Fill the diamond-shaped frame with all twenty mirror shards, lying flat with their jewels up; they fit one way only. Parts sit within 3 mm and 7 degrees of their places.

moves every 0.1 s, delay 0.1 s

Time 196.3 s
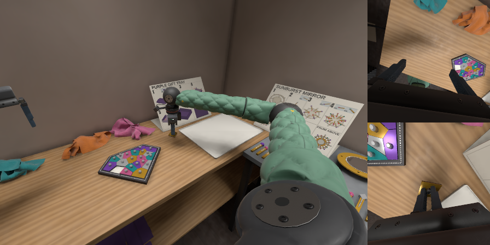C529 R487620438500600500487500599012e607570394 L369565358500600500568500573110e334524237

R453498456500466500500
R453499455500465500500
R452498455500465500500
R453499455500466500500
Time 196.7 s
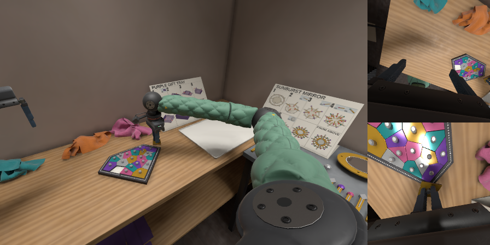C529 R467620420500600500440500580012e593578401 L370565358500600500568500573110e335524237

R452500454499465500500
R455500457499466501500e449516510
R456501458500466501500e450513509
R458502459500465501500
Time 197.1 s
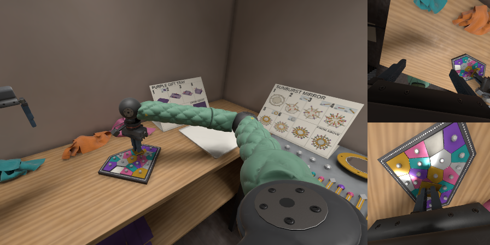C529 R447620401500600499408500539012e574585406 L370565358500600500568500573110e335524237

R465503466500467500500
R471503472500470500500
R479505479500476500500
R486506485500482501500
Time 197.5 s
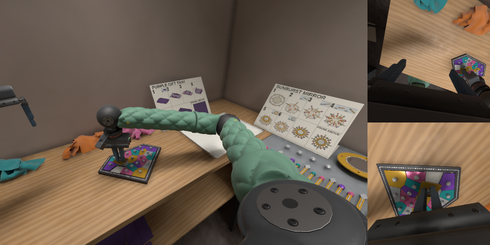C529 R432622388500600500400500493012e556589408 L370565358500600500568500573110e335524237

R493506492500490501500
R498505497
R500503499
R501501499
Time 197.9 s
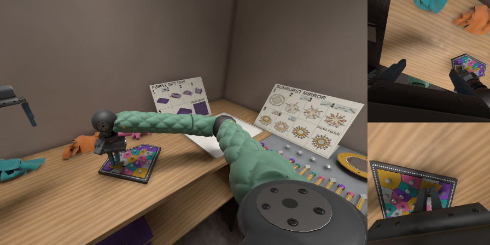C529 R429625386500600499402500481012e552591408 L370565358500600500568500573110e335524237

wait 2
R500498499
hold
R500499499
R500504499
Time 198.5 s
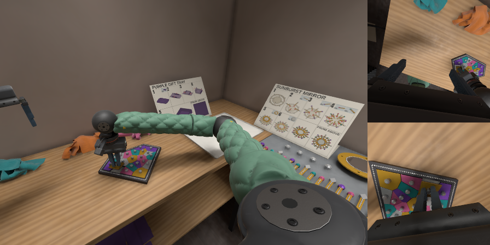C529 R430625386500600500402499481012e552591408 L370565358500600500568500573110e335524237

R500509499
R500509499
R500507499
R500505498
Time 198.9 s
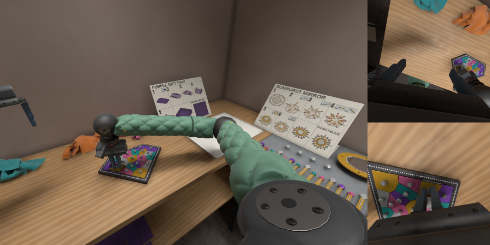C529 R430629386500600500402500481012e552592408 L370565358500600500568500573110e335524237

R501504498
hold
R500499499
hold
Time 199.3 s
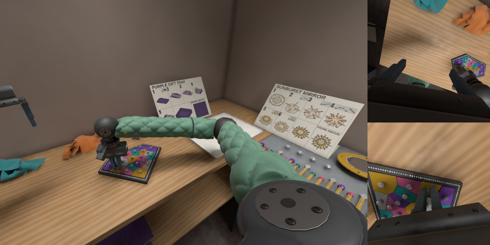C529 R430631386500600500402499481012e553593407 L370565358500600500568500573110e335524237

hold
R500498499500500500510
R500498499500500500509
hold
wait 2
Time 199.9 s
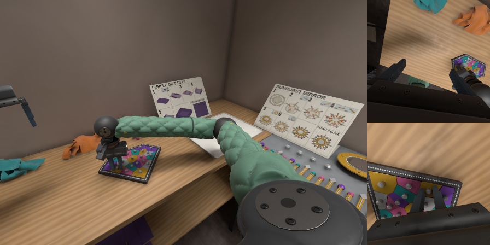C529 R430631386500600499402499481021e553593407 L370565358500600500568500573110e335524237

R500494499
R500488499
R501480498
R501474498500500500540
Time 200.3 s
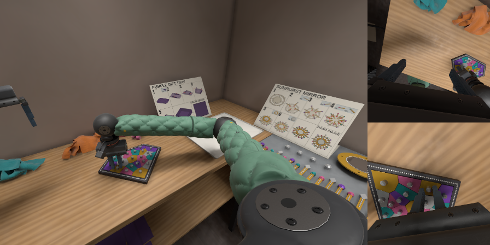C529 R430628386500600499402499481021e553592408 L370565358500600500568500573110e335524237

R504467498500500499540
R508462498500500499540
R515460497500500500540e509470506
R522461495500500500540e516468505
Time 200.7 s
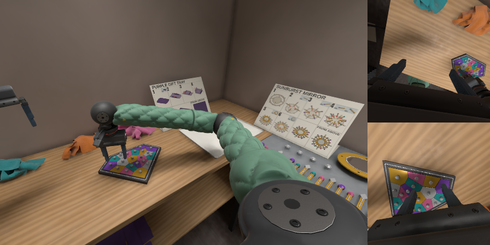C529 R432614385500600499402500481072e552587409 L370565358500600500568500573110e335524237

R528462494500500500528
R530467493
R526472495
R521478496
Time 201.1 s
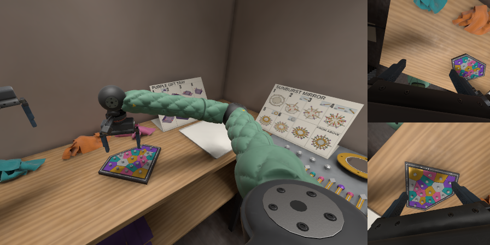C529 R444600384500600500402499481110e562576410 L370565358500600500568500573110e335524237

R515483496
R510489497
R505493498
R503495498
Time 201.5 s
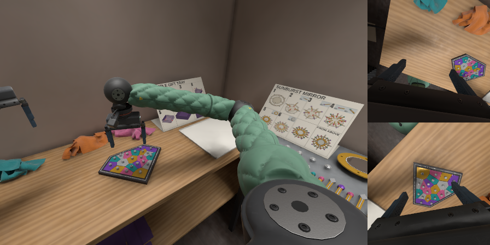C529 R449594383500600499402500481110e567573409 L370565358500600500568500573110e335524237

hold
hold
hold
hold
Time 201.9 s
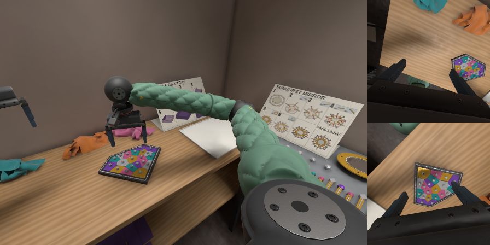C529 R450594382500600499402500481110e568573409 L370565358500600500568500573110e335524237

hold
hold
hold
hold
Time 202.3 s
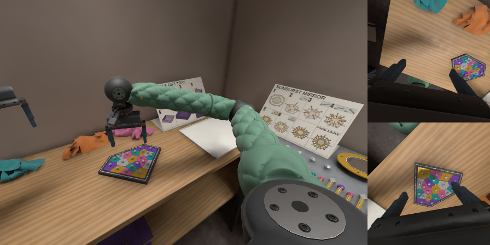C529 R450594382500600499402500481110e568573409 L370565358500600500568500573110e335524237

hold
hold
hold
hold
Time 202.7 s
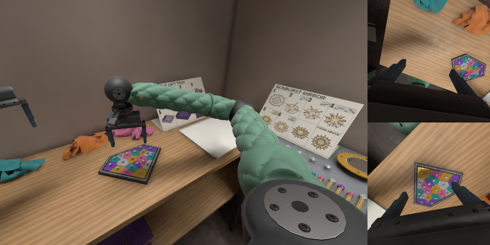C529 R450594382500600499402500481110e568573409 L370565358500600500568500573110e335524237

done
